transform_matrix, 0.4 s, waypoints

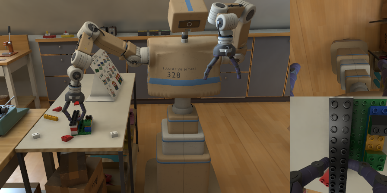R 342 -575 71, 2 -14 -99, -13 98 -14, 24, tips 0 -21 146, 0 20 144. L 388 129 293, 0 0 -100, 0 -100 0, 126, tips 0 75 146, 0 -74 147. Base. Camera 1529 -171 666, -93 -4 -38, -3 100 -3
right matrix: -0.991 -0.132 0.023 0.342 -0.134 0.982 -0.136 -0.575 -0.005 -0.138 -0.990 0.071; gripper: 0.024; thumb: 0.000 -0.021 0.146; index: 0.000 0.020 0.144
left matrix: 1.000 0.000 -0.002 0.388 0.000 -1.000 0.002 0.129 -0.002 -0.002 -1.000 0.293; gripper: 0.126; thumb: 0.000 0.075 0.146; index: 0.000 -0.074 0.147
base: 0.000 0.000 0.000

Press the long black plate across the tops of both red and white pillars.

right matrix: -0.991 -0.132 0.032 0.342 -0.135 0.966 -0.221 -0.577 -0.001 -0.223 -0.975 0.068; gripper: 0.000; thumb: 0.000 0.010 0.130; index: 0.000 -0.020 0.123
